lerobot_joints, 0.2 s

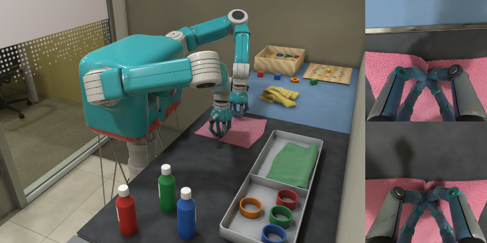R joints 110 9 -102 93 -77 58 153, 332 75 812, 0 1 -100, -60 80 0, 2, tips 0 -9 118, 10 0 117, 0 6 116, -1 0 115. L joints 96 69 -109 128 -95 59 113, 355 260 811, -1 0 -100, 80 60 -1, 2, tips 0 11 118, 7 0 116, 0 -5 115, -6 0 116. Torso joints 370. Base. Camera 630 -990 1465, -35 81 -47, 92 39 -2
{"right_j1.pos": 109.8, "right_j2.pos": 9.1, "right_j3.pos": -101.5, "right_j4.pos": 93.2, "right_j5.pos": -77.0, "right_j6.pos": 58.5, "right_j7.pos": 153.2, "right_grip.pos": 2, "right_thumb_x.pos": 0.0, "right_thumb_y.pos": -9.0, "right_thumb_z.pos": 117.9, "right_index_x.pos": 10.0, "right_index_y.pos": 0.0, "right_index_z.pos": 117.0, "right_middle_x.pos": 0.0, "right_middle_y.pos": 6.4, "right_middle_z.pos": 115.6, "right_ring_x.pos": -1.2, "right_ring_y.pos": 0.0, "right_ring_z.pos": 115.4, "left_j1.pos": 95.9, "left_j2.pos": 69.3, "left_j3.pos": -109.3, "left_j4.pos": 128.3, "left_j5.pos": -94.6, "left_j6.pos": 59.1, "left_j7.pos": 112.9, "left_grip.pos": 2, "left_thumb_x.pos": 0.0, "left_thumb_y.pos": 10.8, "left_thumb_z.pos": 118.1, "left_index_x.pos": 7.0, "left_index_y.pos": 0.0, "left_index_z.pos": 116.1, "left_middle_x.pos": 0.0, "left_middle_y.pos": -4.6, "left_middle_z.pos": 115.4, "left_ring_x.pos": -6.3, "left_ring_y.pos": 0.0, "left_ring_z.pos": 116.0, "t1.pos": 370.3, "forward.pos": 0.0, "left.pos": 0.0, "turn_left.pos": 0.0}

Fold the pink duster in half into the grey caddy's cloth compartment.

{"right_j1.pos": 111.6, "right_j2.pos": 10.8, "right_j3.pos": -99.6, "right_j4.pos": 94.4, "right_j5.pos": -75.1, "right_j6.pos": 60.2, "right_j7.pos": 152.6, "right_grip.pos": 0, "right_thumb_x.pos": 0.0, "right_thumb_y.pos": 6.9, "right_thumb_z.pos": 106.5, "right_index_x.pos": -13.8, "right_index_y.pos": 0.0, "right_index_z.pos": 100.1, "right_middle_x.pos": 0.0, "right_middle_y.pos": -13.1, "right_middle_z.pos": 100.1, "right_ring_x.pos": 20.3, "right_ring_y.pos": 0.0, "right_ring_z.pos": 97.7, "left_j1.pos": 98.3, "left_j2.pos": 71.2, "left_j3.pos": -107.7, "left_j4.pos": 129.3, "left_j5.pos": -91.1, "left_j6.pos": 61.2, "left_j7.pos": 111.4, "left_grip.pos": 0, "left_thumb_x.pos": 0.0, "left_thumb_y.pos": -6.5, "left_thumb_z.pos": 106.4, "left_index_x.pos": -14.9, "left_index_y.pos": 0.0, "left_index_z.pos": 100.2, "left_middle_x.pos": 0.0, "left_middle_y.pos": 16.1, "left_middle_z.pos": 99.6, "left_ring_x.pos": 15.5, "left_ring_y.pos": 0.0, "left_ring_z.pos": 100.1, "t1.pos": 370.5, "forward.pos": 0.0, "left.pos": 0.0, "turn_left.pos": 0.0}
